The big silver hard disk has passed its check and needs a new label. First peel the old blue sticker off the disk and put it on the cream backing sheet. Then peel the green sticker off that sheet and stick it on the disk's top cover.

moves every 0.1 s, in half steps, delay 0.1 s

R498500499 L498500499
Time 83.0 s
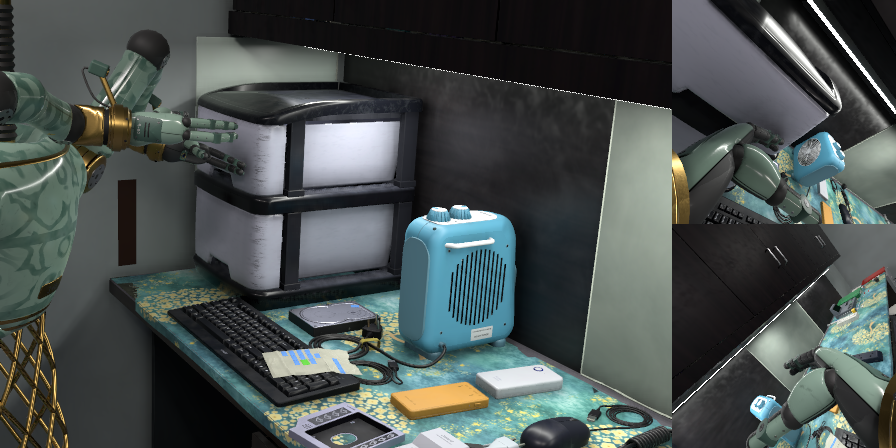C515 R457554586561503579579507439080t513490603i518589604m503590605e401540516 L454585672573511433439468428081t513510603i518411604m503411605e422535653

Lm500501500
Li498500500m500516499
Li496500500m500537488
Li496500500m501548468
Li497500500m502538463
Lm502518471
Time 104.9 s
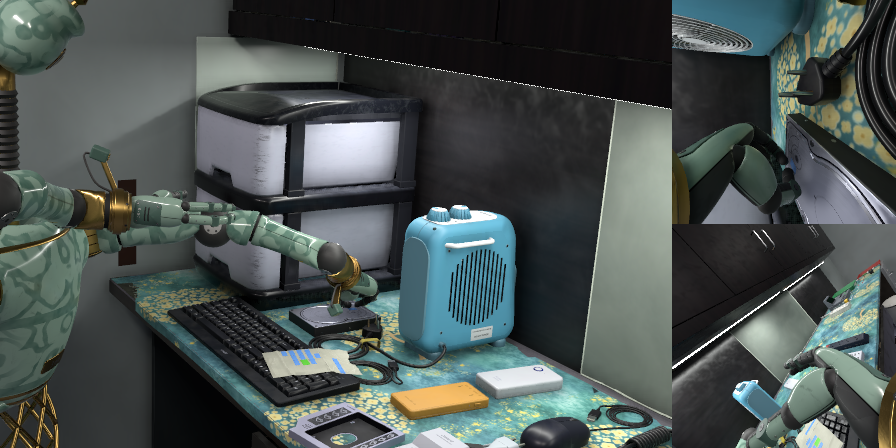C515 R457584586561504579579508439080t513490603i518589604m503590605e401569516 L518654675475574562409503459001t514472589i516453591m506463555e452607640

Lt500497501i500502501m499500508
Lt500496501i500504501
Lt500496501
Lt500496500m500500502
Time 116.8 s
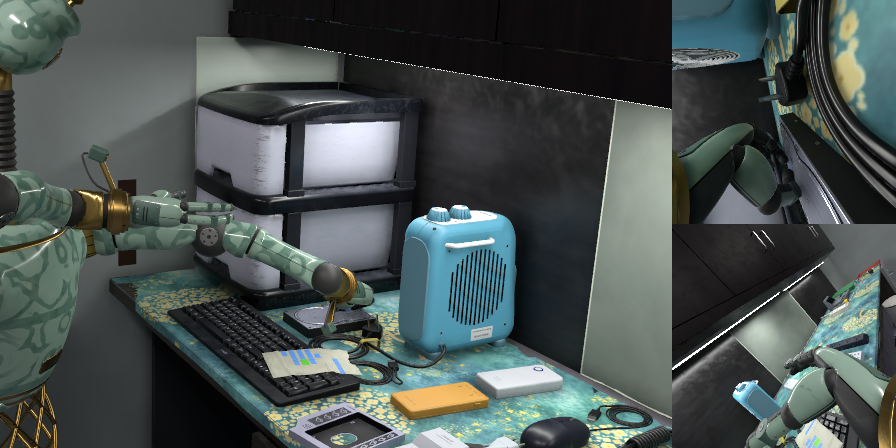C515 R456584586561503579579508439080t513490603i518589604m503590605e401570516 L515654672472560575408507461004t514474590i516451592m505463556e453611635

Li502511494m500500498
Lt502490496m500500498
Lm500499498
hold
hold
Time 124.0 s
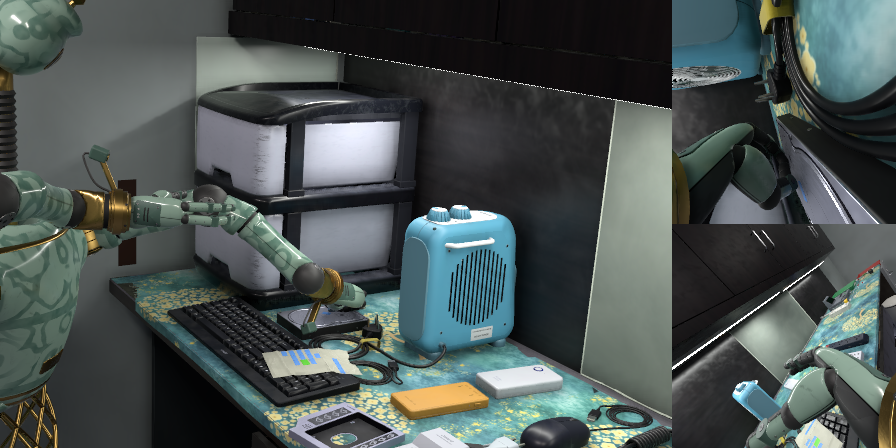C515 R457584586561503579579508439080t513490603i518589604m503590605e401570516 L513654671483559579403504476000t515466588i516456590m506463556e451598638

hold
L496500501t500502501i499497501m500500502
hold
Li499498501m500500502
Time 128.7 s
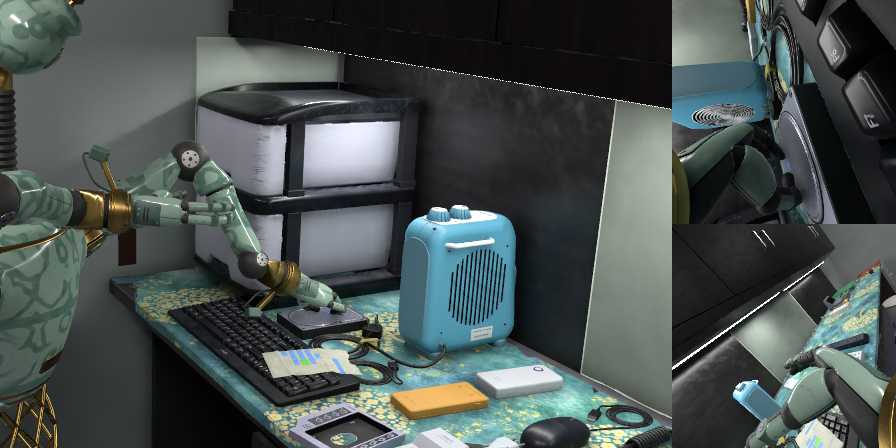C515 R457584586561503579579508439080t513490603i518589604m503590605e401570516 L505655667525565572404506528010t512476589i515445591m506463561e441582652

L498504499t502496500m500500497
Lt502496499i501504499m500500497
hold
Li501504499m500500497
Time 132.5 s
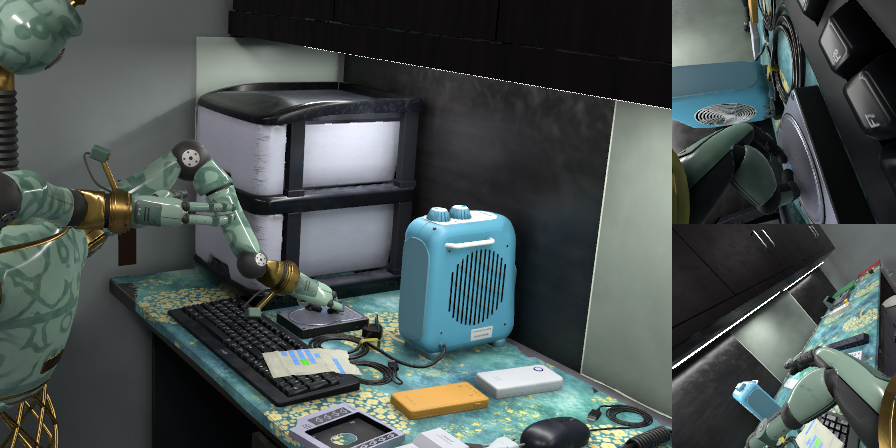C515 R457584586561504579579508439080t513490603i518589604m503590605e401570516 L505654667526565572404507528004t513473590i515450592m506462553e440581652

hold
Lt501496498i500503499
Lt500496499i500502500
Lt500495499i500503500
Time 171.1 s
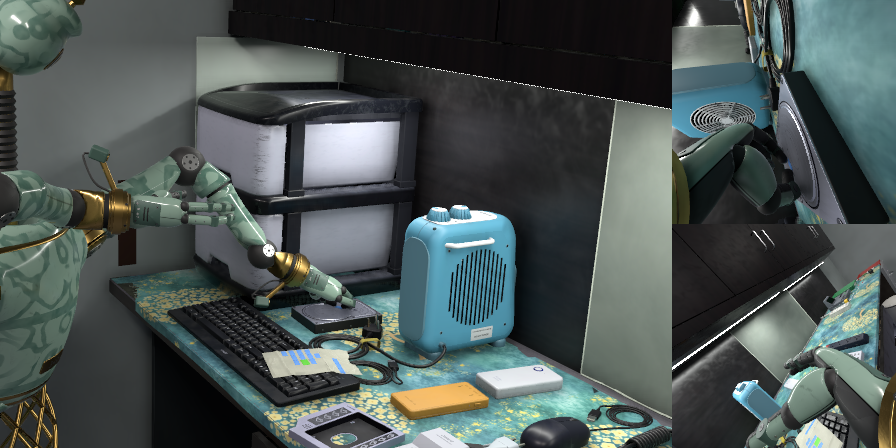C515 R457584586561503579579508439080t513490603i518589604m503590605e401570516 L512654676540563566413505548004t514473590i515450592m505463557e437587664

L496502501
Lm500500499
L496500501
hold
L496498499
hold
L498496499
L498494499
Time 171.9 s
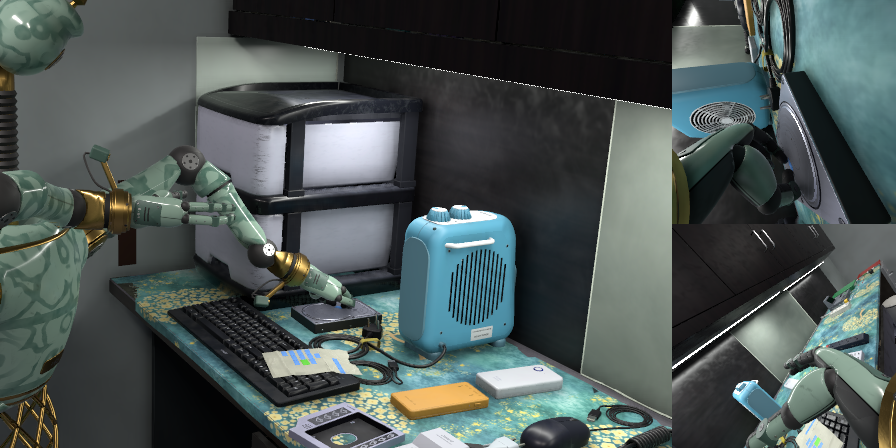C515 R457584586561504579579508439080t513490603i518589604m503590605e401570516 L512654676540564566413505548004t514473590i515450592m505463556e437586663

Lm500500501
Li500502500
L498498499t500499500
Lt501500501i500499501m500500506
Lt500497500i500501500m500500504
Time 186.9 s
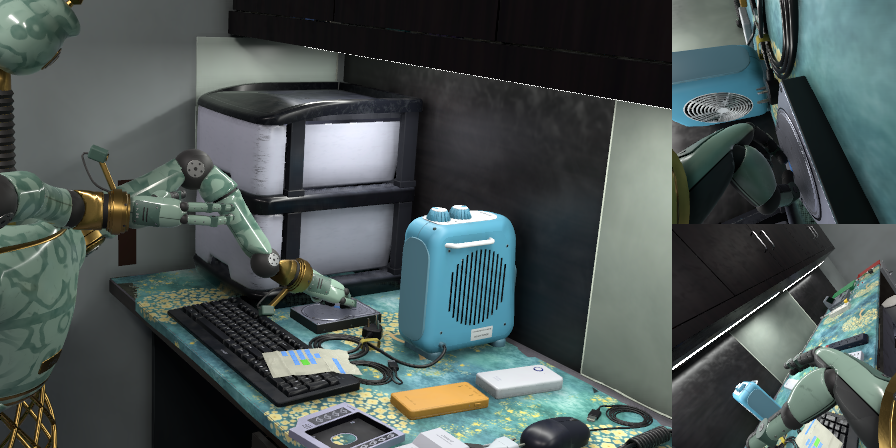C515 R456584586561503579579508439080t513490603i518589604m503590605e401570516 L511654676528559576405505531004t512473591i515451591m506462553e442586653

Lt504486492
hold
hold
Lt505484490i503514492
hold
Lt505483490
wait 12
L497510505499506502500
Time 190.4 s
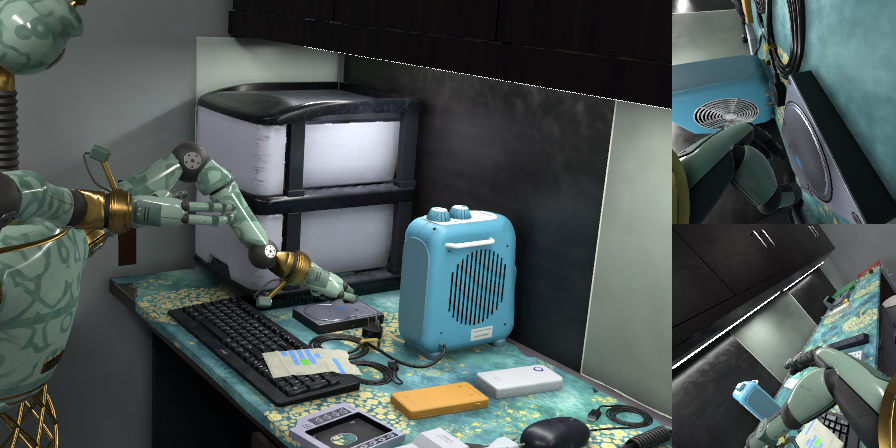C515 R457584586561504579579508439080t513490603i518589604m503590605e401570516 L512651675536559573409505541009t514476591i515445592m505463561e439583656

Lm500500501
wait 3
L495510497
L493520498
L493518498
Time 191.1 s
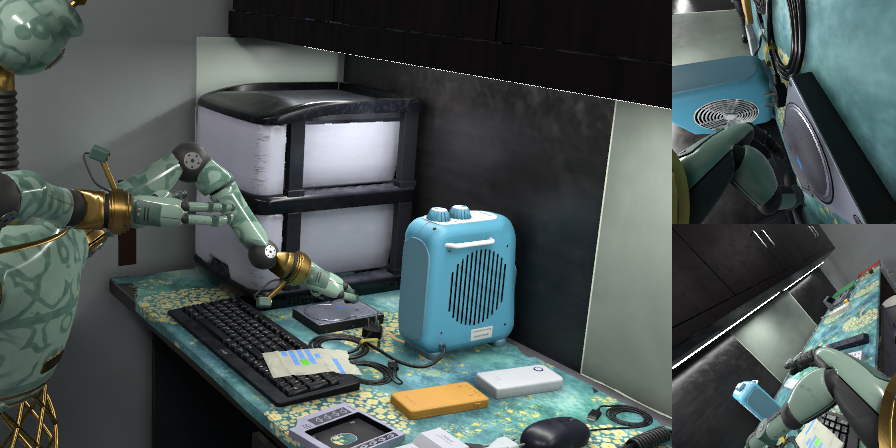C515 R457584586561504579579508439080t513490603i518589604m503590605e401570516 L512652675536559573409504541011t514477590i514444592m505464562e440584656

L496514499
L496508499
Lt502500501
hold
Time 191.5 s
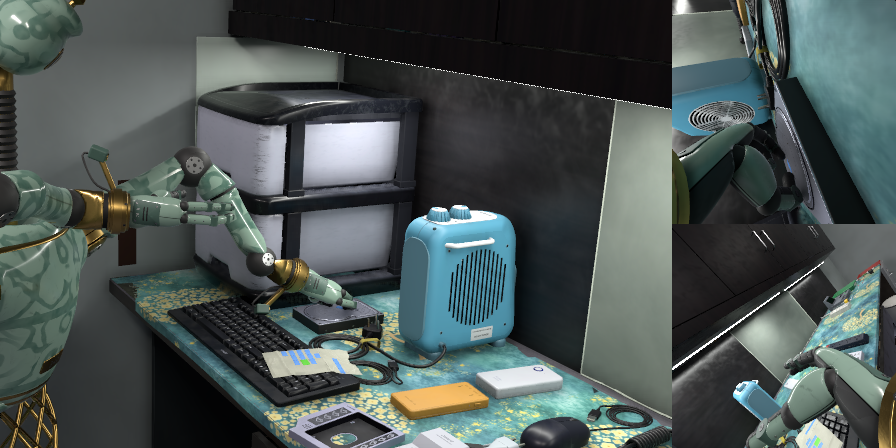C515 R456584586561503579579507439080t513490603i518589604m503590605e401570516 L511654675536558573409505541010t513477590i514444592m505464562e441585657

hold
L498506500500500502500t502497501i500504500
Lt502496501i501505500
hold
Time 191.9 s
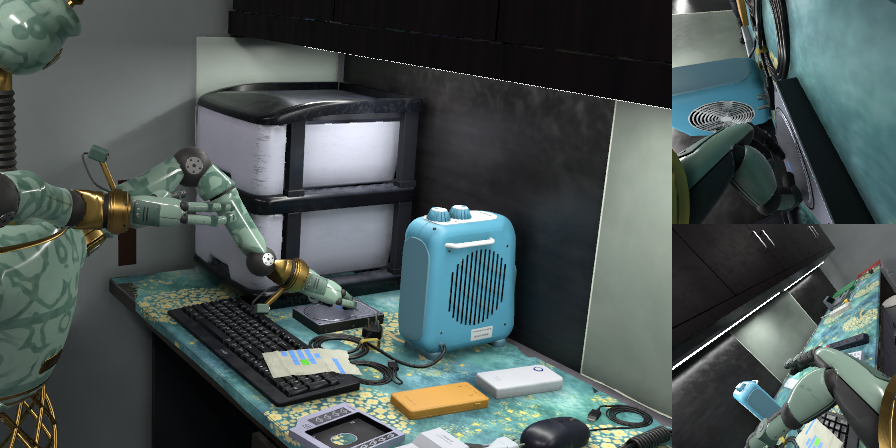C515 R456584586561503579579508439080t513490603i518589604m503590605e401570516 L511654675536558573409504541008t513475590i514445592m505464562e441585656

Li501506499
hold
Lt502498500i501506499
Lt501501500i500502499
Lt502499499i501504498m500500499
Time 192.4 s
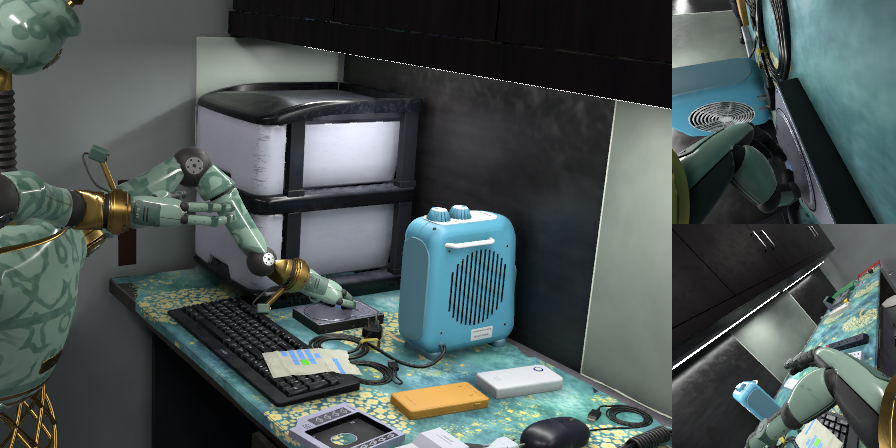C515 R456584586561503579579508439080t513490603i518589604m503590605e401570516 L512654675536558573409505541004t513473590i515448592m505464562e441585656

Lt502497498i501506497m500500497
Lt502496498i501507497
Lt502495498i502508497m500500497
L494506501m500500497
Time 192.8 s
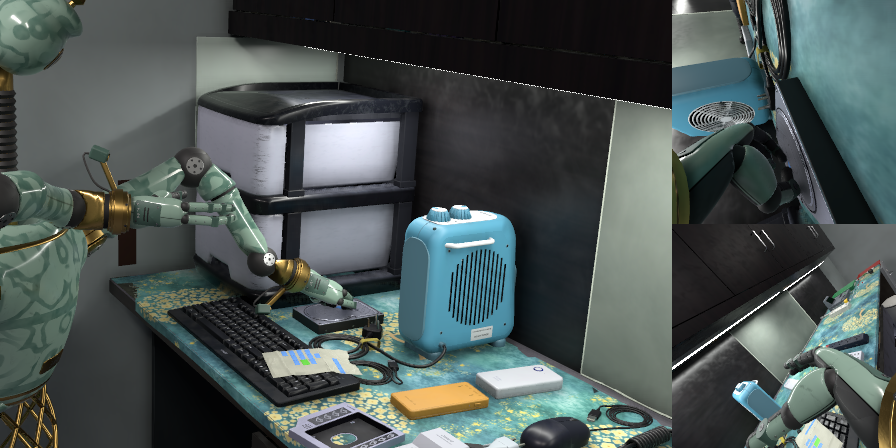C515 R457584586561503579579508439080t513490603i518589604m503590605e401570516 L512654675536558573409505541000t515470588i515450591m505464559e441585656

hold
Lt500498500i501506498m500500497
Lt500498500i500506498
Lm500500497
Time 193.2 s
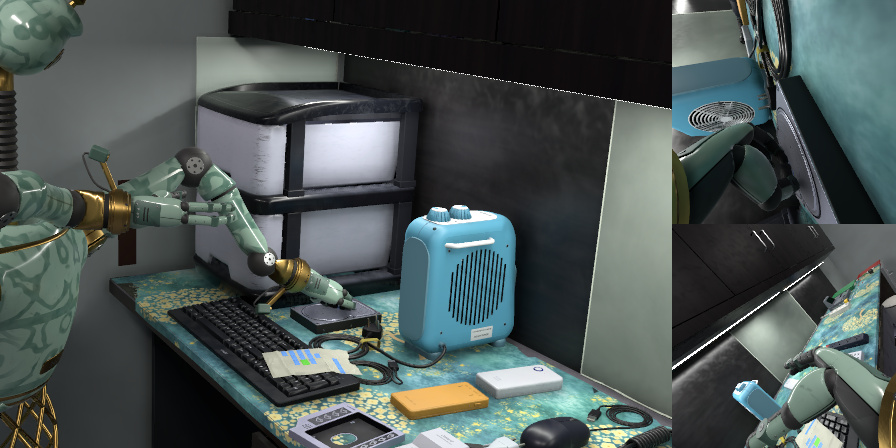C515 R457584586561503579579508439080t513490603i518589604m503590605e401570516 L512654675536558573409505541000t515467588i516453590m505464556e441585656

Lt500498500i501506499
Lt500497499i501506498
Lm500499498
Lt499503503i499497502m500500506
Li499496502
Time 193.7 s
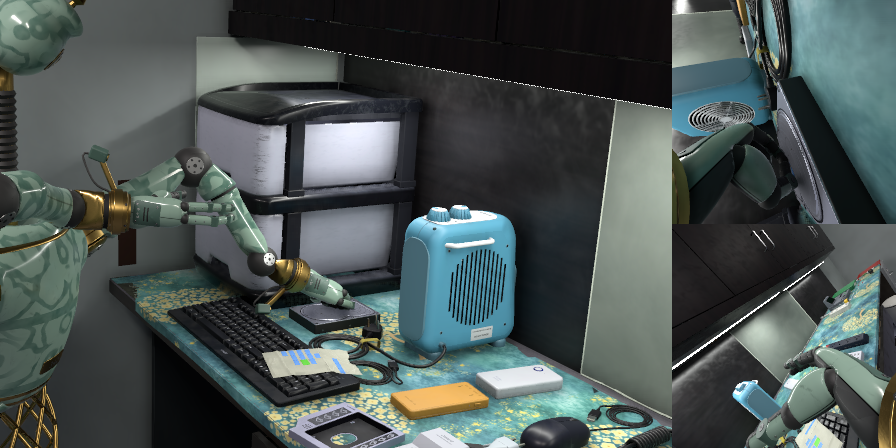C515 R457584586561503579579508439080t513490603i518589604m503590605e401570516 L512654675536558573409505541000t515465587i516455590m505463553e441585656

hold
Lt500503502i499497502
Lm500500502
Lt500504502
L499506502t501504502m500500502
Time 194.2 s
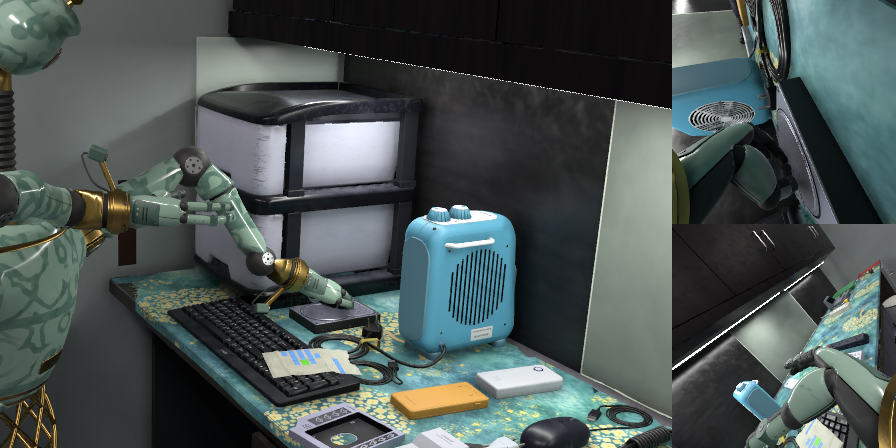C515 R456584586560503580579508439080t513490603i518589604m503590605e401570516 L511654675536559573409504541000t514467590i515452591m505464560e441585656

hold
L499500502t501504502i499498502
L499494502t501509502i499493502
L497486503t501513502i499489501e495494503
L496480501t500513501i499493499
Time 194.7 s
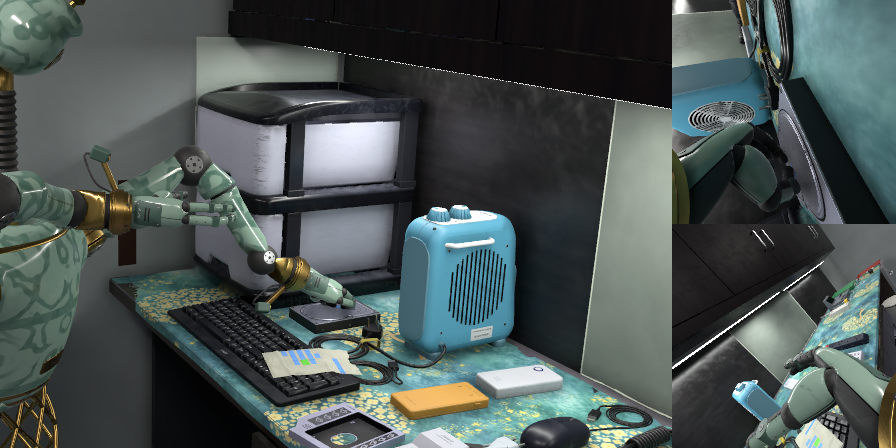C515 R457585586561504579579508439080t513490603i518589604m503590605e401570516 L512653675535559573409504541007t515475591i515446593m505464562e440584657

L496484499t500505500i500498499
Lt499499499i500501499
Lt499496499
hold
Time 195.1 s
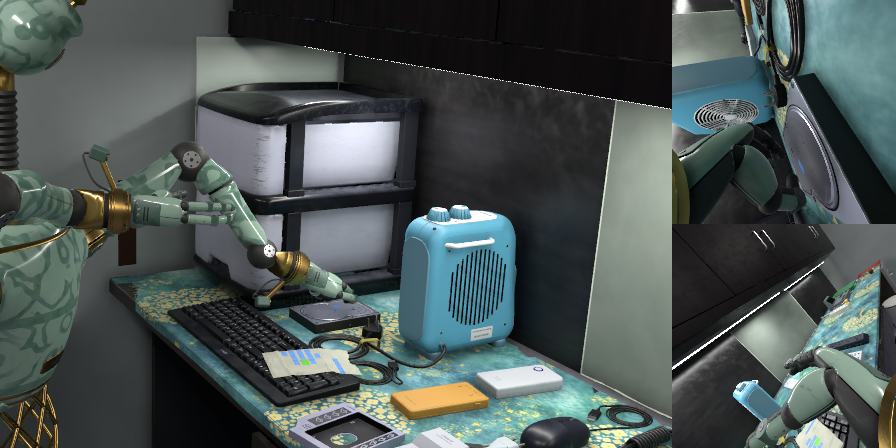C515 R456584586561503579579507439080t513490603i518589604m503590605e401570516 L511651675535559573409504541013t515479591i514444592m505464562e439583657

L496500499
L490506500
L486514503500498500500
L490518502
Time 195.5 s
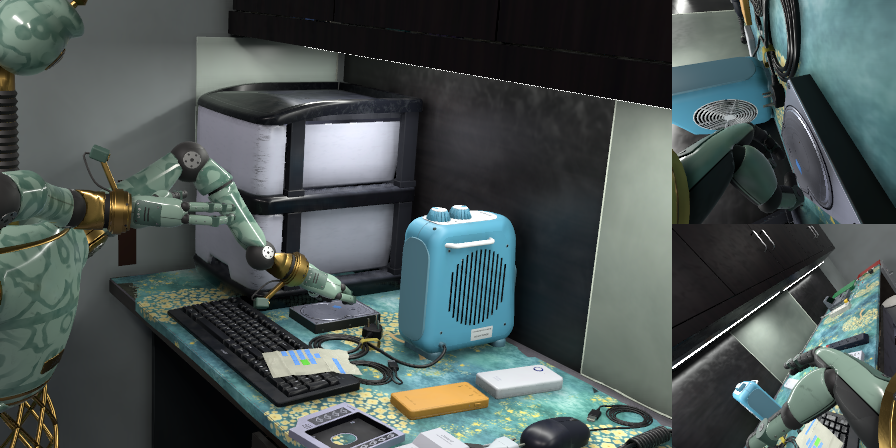C515 R457584586561504579579508439080t513490603i518589604m503590605e401570516 L511652675535559573409504541011t514477591i514444592m505464562e439583657

L498516500
L509508502
L518506508t502500500
L526506512t502499500i501503499
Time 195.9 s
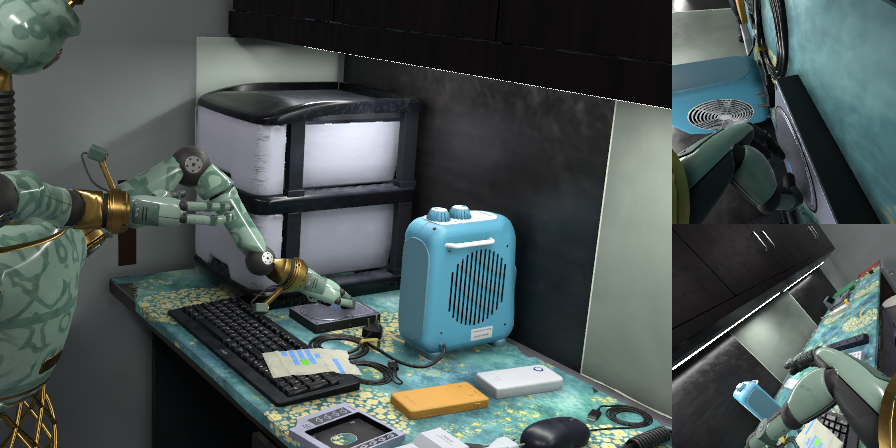C515 R456584586561503579579507439080t513490603i518589604m503590605e401570516 L511654676535559573409504540011t513477590i514444592m505464562e440585657

L526506512t502496499i501506498m500500498
Lt502492498i501509497m500500497
L505504503t502494499i501506498
L499494502m500500497
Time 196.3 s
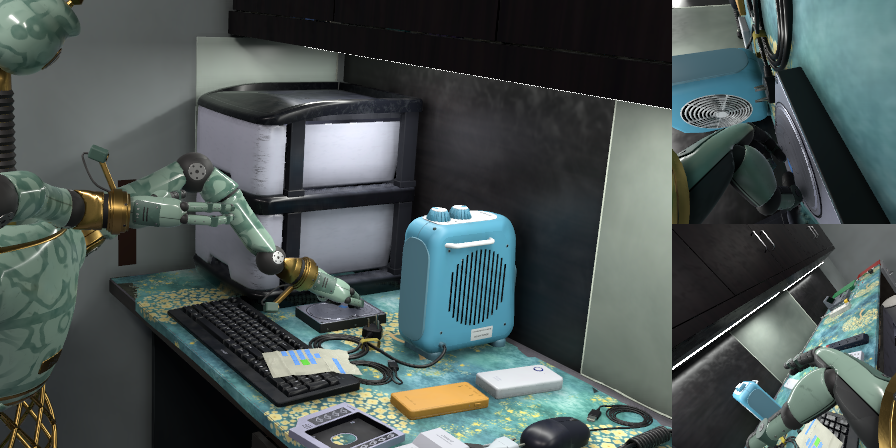C515 R456584586561503580579508439080t513490603i518589604m503590605e401570516 L515654678535559573408504540005t513475589i515451589m505464559e442588656

L496482501500500498500t502498500i500500501m500500497
L496476499498500492500t501501501i500498502
L493476498498500490500t500505501i499493502m500500505
L493484498496500493500
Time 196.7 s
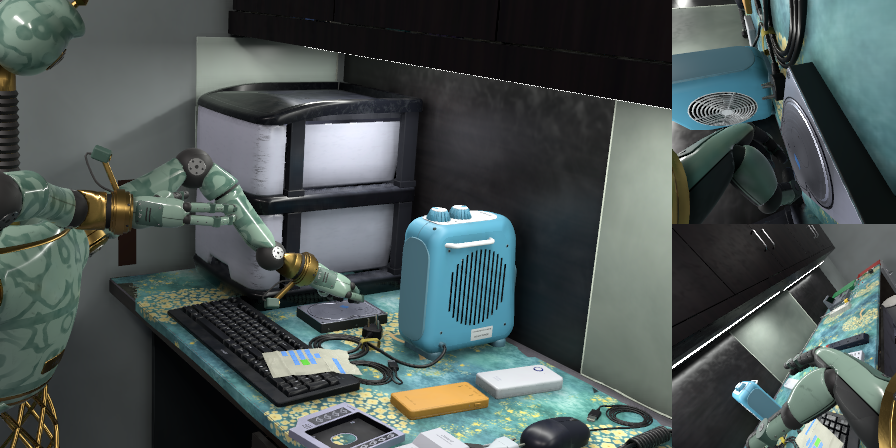C515 R457585586561504579579508439080t513490603i518589604m503590605e401570516 L515651678537559572409508540005t515474590i515449591m505464558e440585658

L496492499
hold
hold
L492508494502498500500
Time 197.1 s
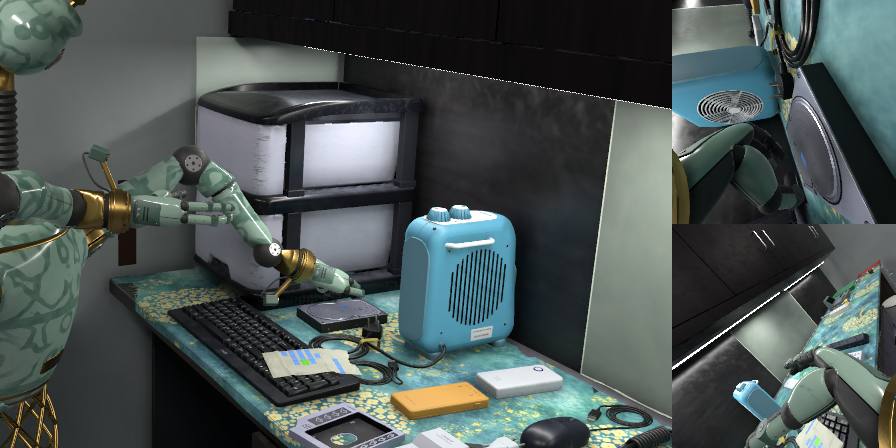C515 R457584586561504579579508439080t513490603i518589604m503590605e401570516 L515650678538559571409510540011t514477590i515444591m505464563e439585659

L485514489504496499500
L487518491
L495516495
L498510499
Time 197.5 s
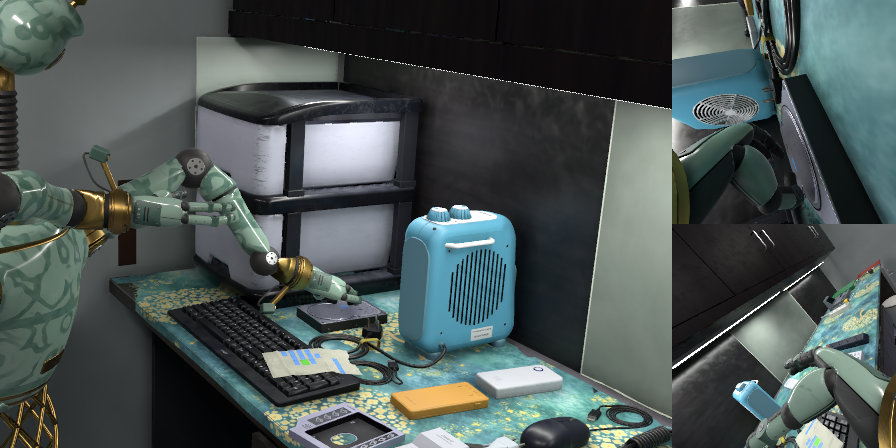C515 R457584586561504579579508439080t513490603i518589604m503590605e401570516 L514653676537558573408509539011t514477590i515444591m505464563e441586657

hold
hold
L498506499t501500501
L498510499
L498510500
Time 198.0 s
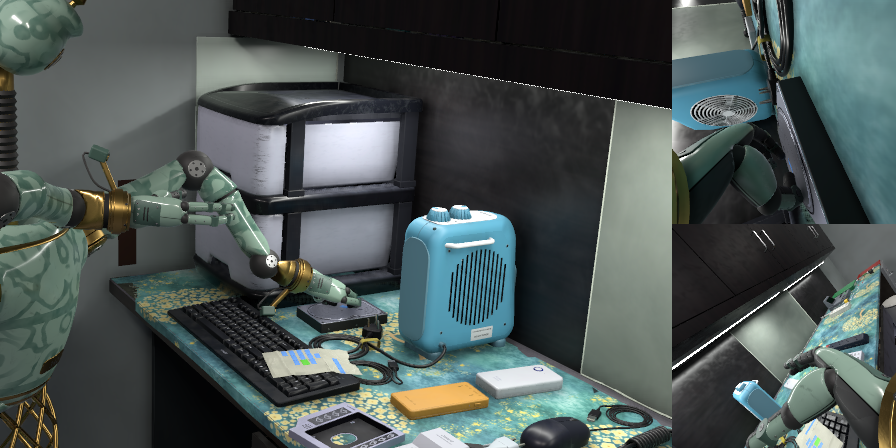C515 R456584586561503579579507439080t513490603i518589604m503590605e401570516 L514654676537558573408509539010t513477590i515444591m505464563e441587657

hold
Lt504501502
Lt505501502
hold
L499508502t506501502
L499510502t505497502i500504501
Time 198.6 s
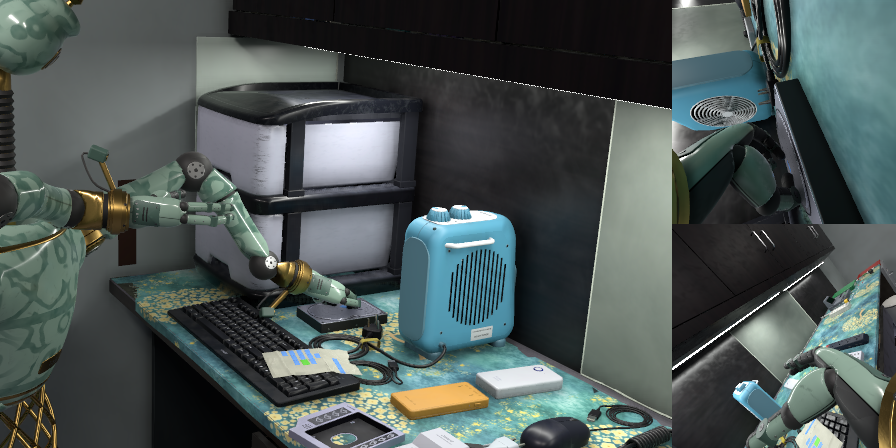C515 R456584586561503580579508439080t513490603i518589604m503590605e401570516 L513654676537557573408509539010t512476590i515444591m505464563e442588657

Lt503496501
Li500505500
Li501506499
hold
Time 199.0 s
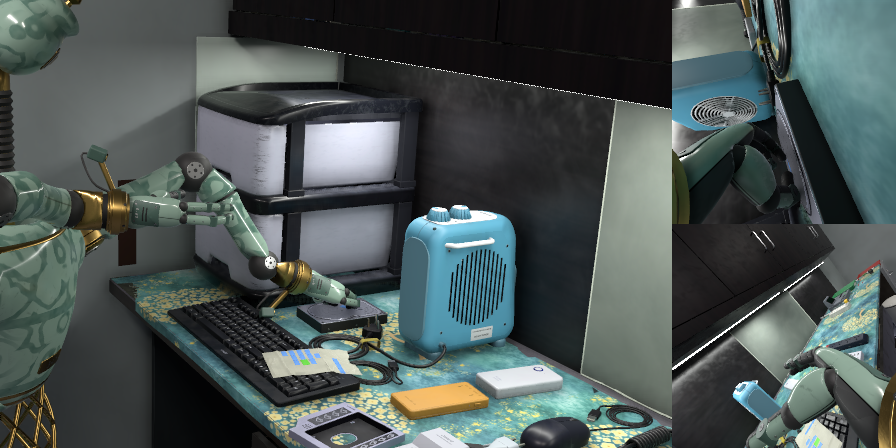C515 R456584586561503579579508439080t513490603i518589604m503590605e401570516 L514654676537557573408510539006t512474590i515447592m505464563e442588657

Lt503498500i501506499
Lt502502500i500502499
Lt503499499i501504498m500500498
Lt503497498i501507497m500500497
hold
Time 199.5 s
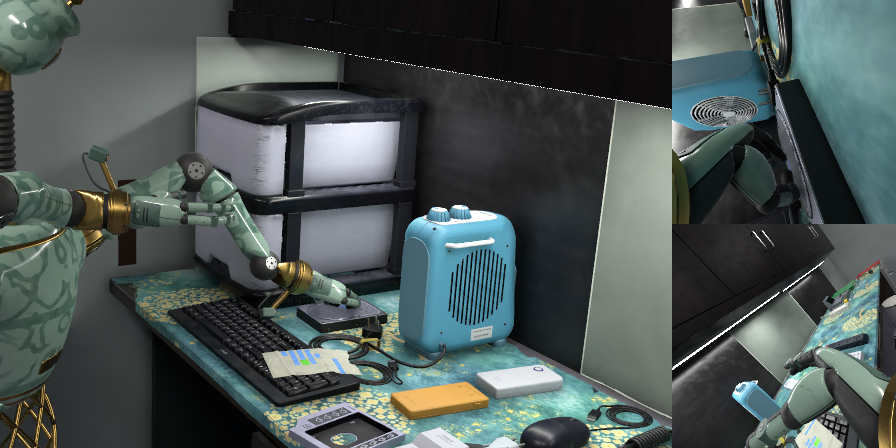C515 R457584586561503579579508439080t513490603i518589604m503590605e401570516 L514654676537557573408510539004t512473589i515448591m505464562e442588657

L497510503m500500497
Lt502498500m500500497e500508508
hold
Lt501498500i501506498m500500497
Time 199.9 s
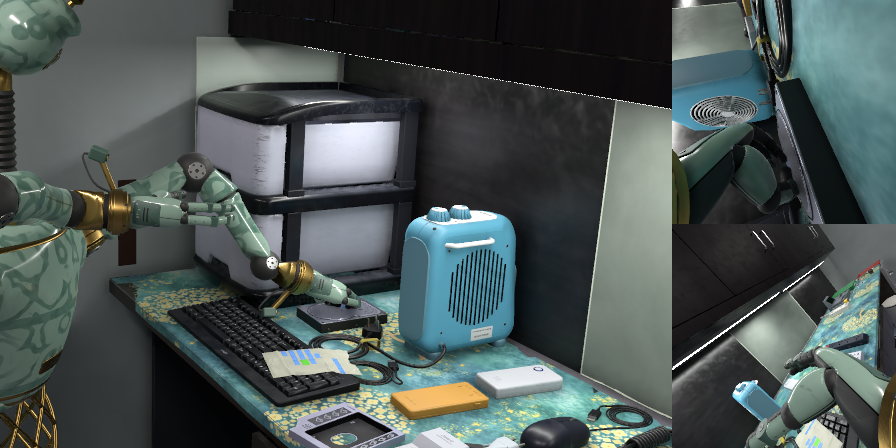C515 R456584586561503579579508439080t513490603i518589604m503590605e401570516 L514654676537557573408510539001t514470588i515450591m505464558e441588658

hold
Lm500500497
Lt501498500
Lt501497500i501507498
L493512504t501497499i501508497m500499498
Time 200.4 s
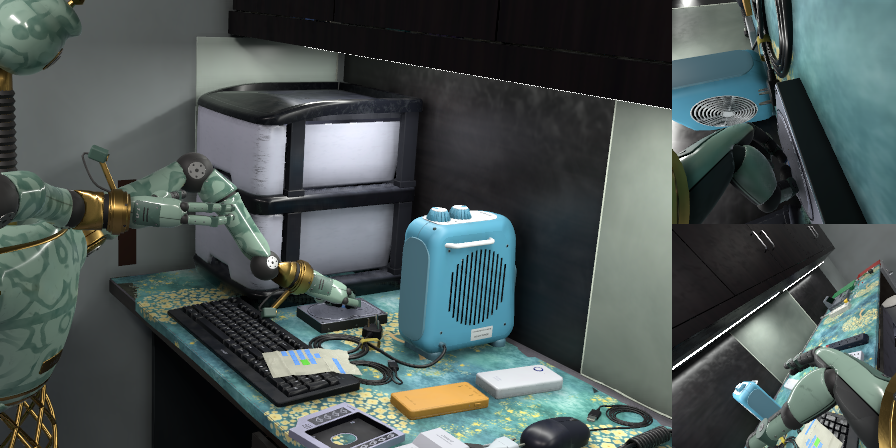C515 R456584586561503579579508439080t513490603i518589604m503590605e401570516 L514654676537557573408510539000t514468588i515450591m505464554e441588658

hold
Lt501497499i502509496
hold
hold
Li501509497
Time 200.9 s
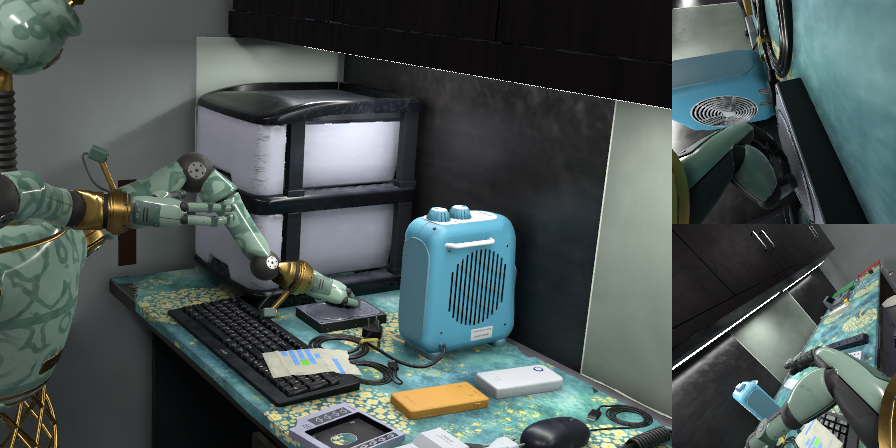C515 R456584586561503579579508439080t513490603i518589604m503590605e401570516 L514654676537557573408510539000t515464587i516452590m505463553e441588659

L493512504t500499500
hold
Lt500504503i500499501m500501507
L493504506i500499501
L493494506
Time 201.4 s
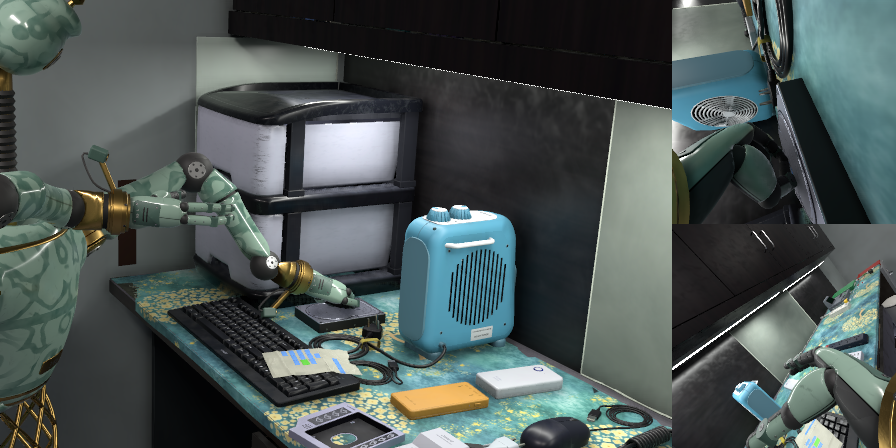C515 R456584586561503579579508439080t513490603i518589604m503590605e401570516 L514654676537557573408510539000t515464588i516453591m505463554e441588659

L495494505t500503502i500500501
Lm500500502
hold
L497496497i500501500m500500502
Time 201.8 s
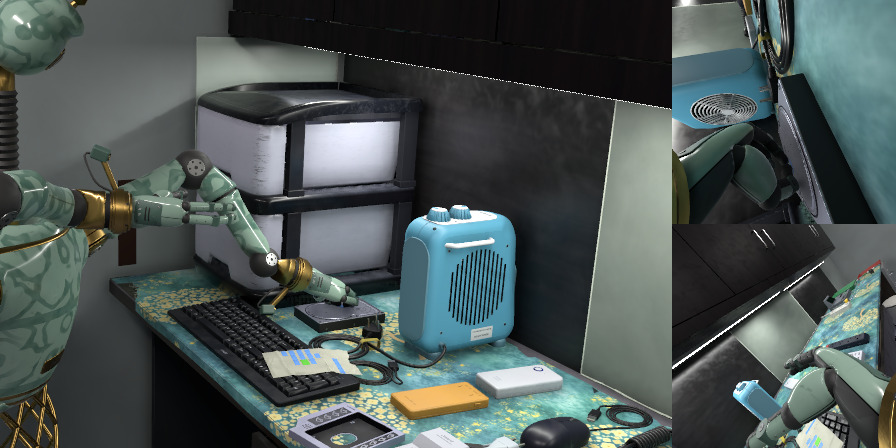C515 R457584587561504580579508439080t513490603i518589604m503590605e401570516 L513654677536558573408509539000t515468590i515452592m506464560e440587659

Lm500500502
hold
hold
L498488499501506506500t500508500i499493499
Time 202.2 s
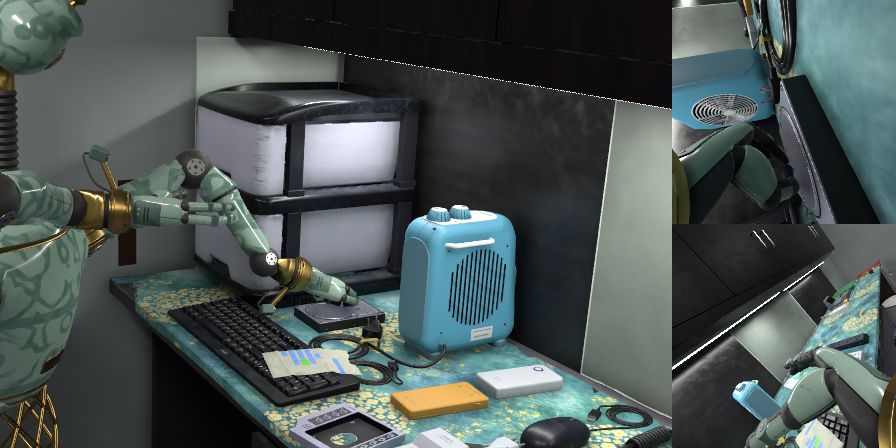C515 R457584586561503579579508439080t513490603i518589604m503590605e401570516 L513653677537558573408509539000t515469590i515453592m506464562e440587659

L495478497503510512500t500509501i499492500
L495482497502508508500t500507500
hold
hold
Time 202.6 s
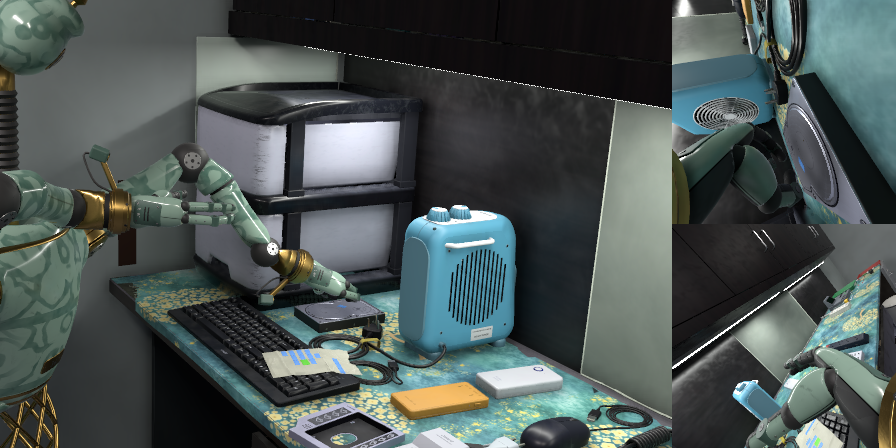C515 R457584586561503579579507439080t513490603i518589604m503590605e401570516 L513650676537559572410504544009t515476591i515445592m506464562e439584658

R498500499
hold
hold
L494508499
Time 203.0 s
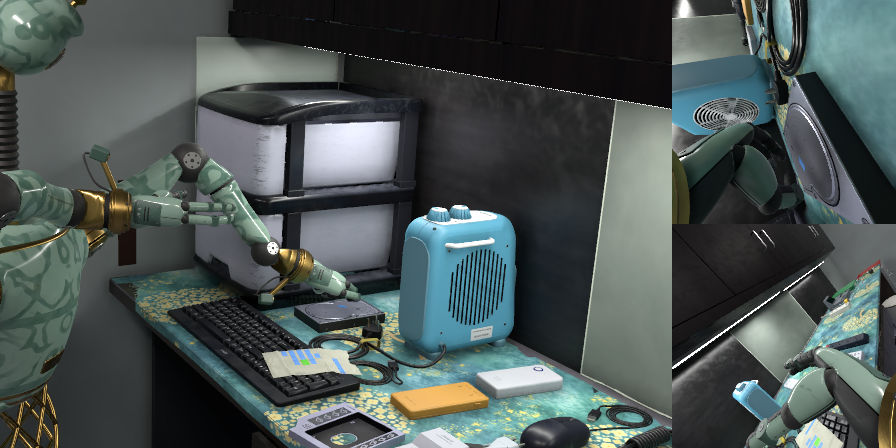C515 R457584586561504579579508439080t513490603i518589604m503590605e401570515 L513650677537559572410504544010t515476591i514445592m506464562e439584658

L492518502500498500500
L495520503
L498514500
L498508499
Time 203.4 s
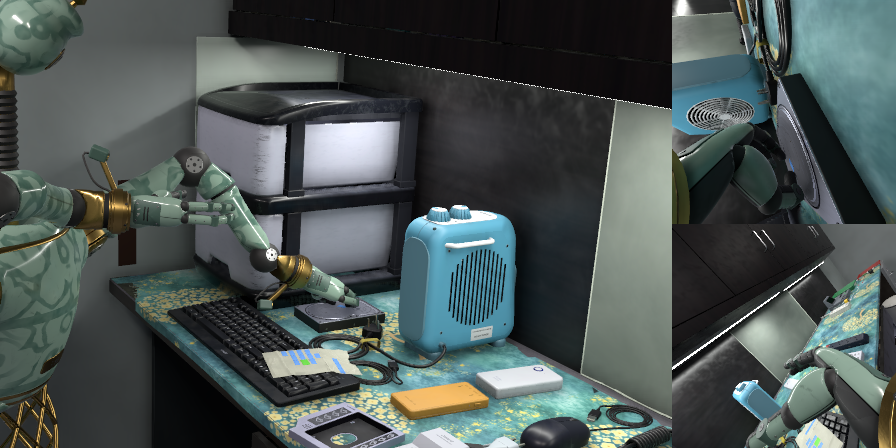C515 R457584586561504579579508439080t513490603i518589604m503590605e401570515 L513654677537559572410504543010t514476590i514445592m506464562e440586659

Lt501501500
Li500499499
Lt502496501i501505500
hold
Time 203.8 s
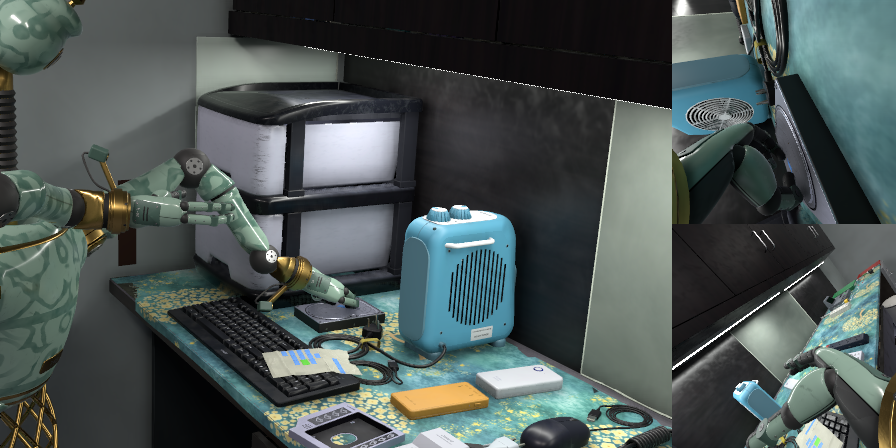C515 R456584586561503579579508439080t513490603i518589604m503590605e401570516 L513654677537559572410504543010t513477590i514445592m506464562e440586659

hold
Li501506500
Lt501498500
hold
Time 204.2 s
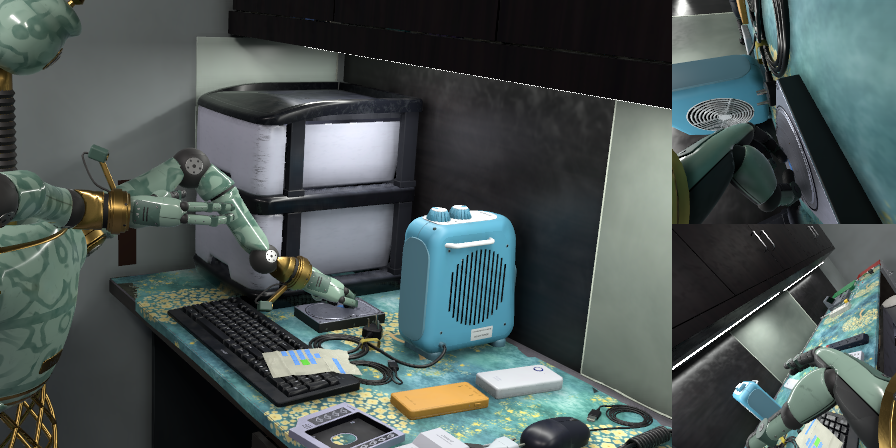C515 R456584586561503579579508439080t513490603i518589604m503590605e401570516 L513654677537559572410504543004t514473591i515449593m506464562e440586659

Lt501502499i500502498
Lt501499498i501504497m500500498
Lt501498498i501505497m500500497
hold
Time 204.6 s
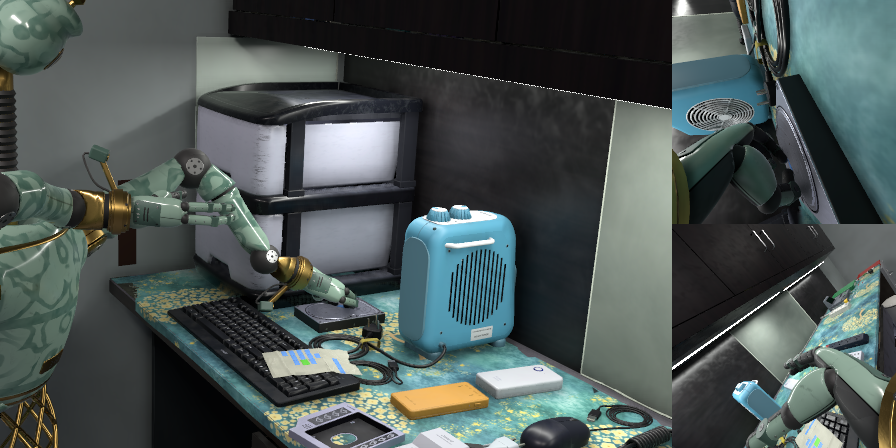C515 R457584586561504579579508439080t513490603i518589604m503590605e401570516 L513654677537559572410504543004t514473590i515450592m506464561e440586659

Lt501497499i501506498m500500497
R498500499 Lm500500497
hold
Lm500500497
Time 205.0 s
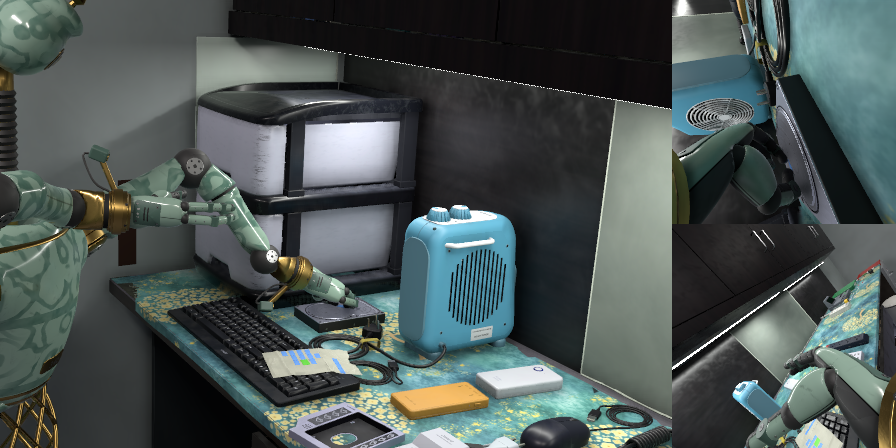C515 R457584586561503579579508439080t513490603i518589604m503590605e401570516 L513654677537559572410504543003t514473590i515450592m506464558e440586659

hold
hold
L496508501m500500498
L498510500
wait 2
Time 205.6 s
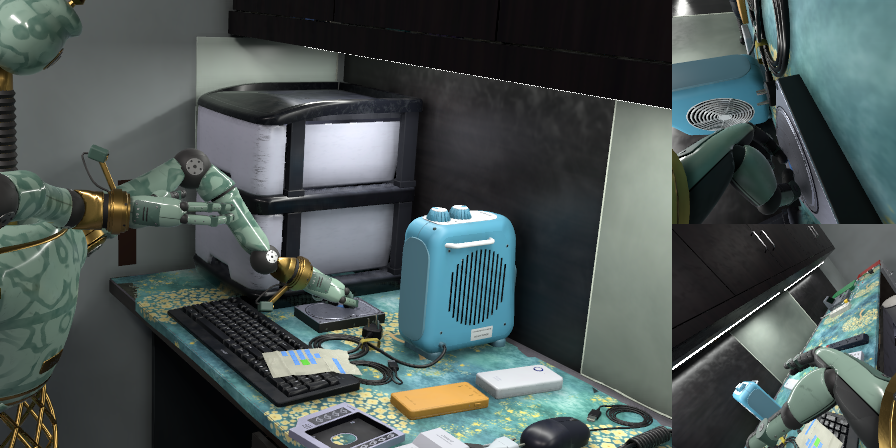C515 R456584586561503580579507439080t513490603i518589604m503590605e401570516 L513654677537558572410505543003t514473590i515450592m506464554e440587659

Lm500499499
L496512501
hold
Lt501496498i501507497
Lt502494498i502509496m500499500
hold
Lt502493498
Lt502493497
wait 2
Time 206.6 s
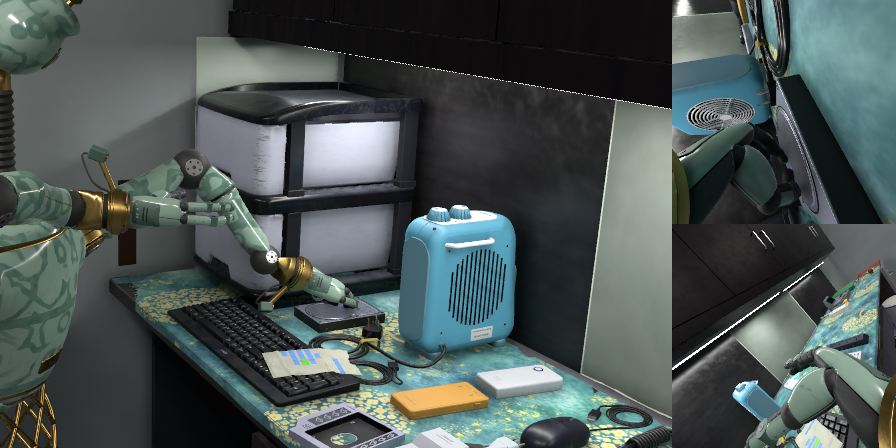C515 R456584586561503579579508439080t513490603i518589604m503590605e401570516 L513654677537558572410505543004t515473590i516450592m506462553e441587659

L496512501t502491496i502511494
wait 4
Lt502488495i502513493
Lt502488494i502514492
hold
hold
hold
Lt502486493i502516491
Lt502485492i502516490
hold
hold
hold
Lt503483491i504518489
Lt503483490i504518488
hold
hold
hold
L496512501504500501500
L496512501506500499500
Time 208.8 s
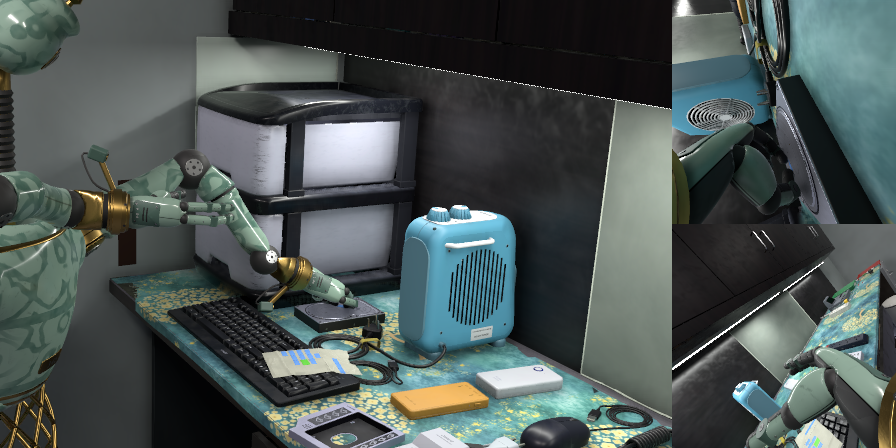C515 R456584586561503579579508439080t513490603i518589604m503590605e401570515 L513654677537558572410505543004t514473590i515450592m506462553e441587659

hold
L496512501502500501500
hold
hold
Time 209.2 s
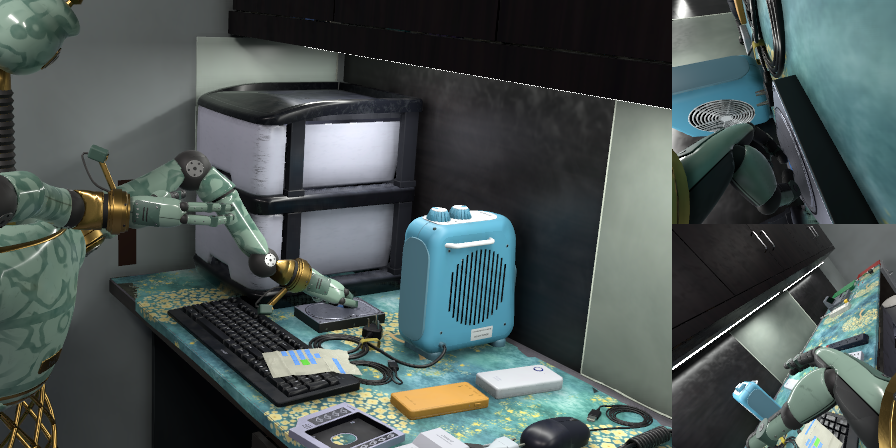C515 R456584586561503579579508439080t513490603i518589604m503590605e401570516 L513654677538555574410505543004t513473590i515450592m506462553e441587658

L497512503502500501500
L496512501506500501500
hold
hold
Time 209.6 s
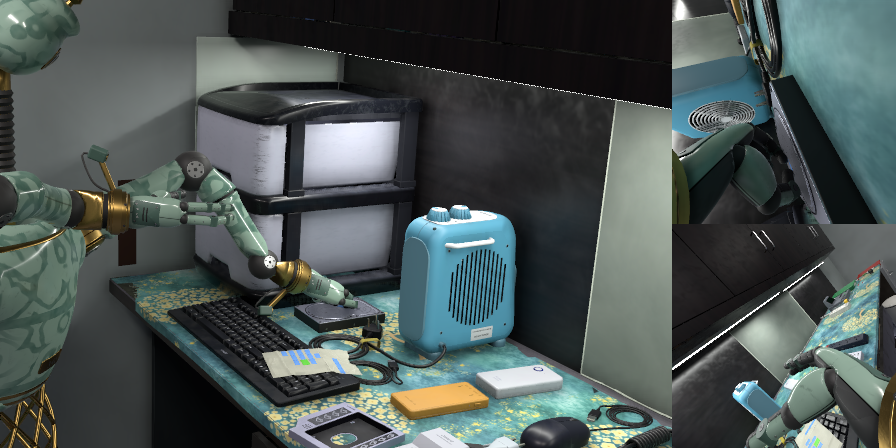C515 R456584586561503579579508439080t513490603i518589604m503590605e401570515 L513654677539553575410504543004t513473590i515450592m506462553e442588657

L496508501
L496506501t503484491i504517489
L498504500
L498502499500500500500t503485492
